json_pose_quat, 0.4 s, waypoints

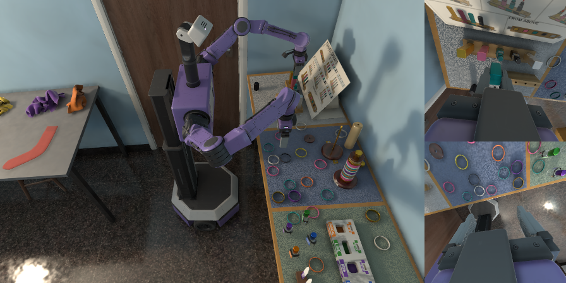R 450 -271 313, 0 0 -100, 0 -100 0, 94. L 610 334 191, 0 1 -100, 4 -100 -1, 25. Base. Camera 268 -1084 1263, -10 64 -77, 100 5 -9
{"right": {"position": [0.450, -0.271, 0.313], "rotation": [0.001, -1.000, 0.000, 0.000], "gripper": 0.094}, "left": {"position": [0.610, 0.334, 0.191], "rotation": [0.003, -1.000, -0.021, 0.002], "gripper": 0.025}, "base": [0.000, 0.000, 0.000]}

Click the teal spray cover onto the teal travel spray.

{"right": {"position": [0.450, -0.270, 0.313], "rotation": [0.000, -1.000, -0.001, -0.001]}, "left": {"position": [0.619, 0.320, 0.163], "rotation": [0.001, -1.000, -0.030, -0.001], "gripper": 0.000}}
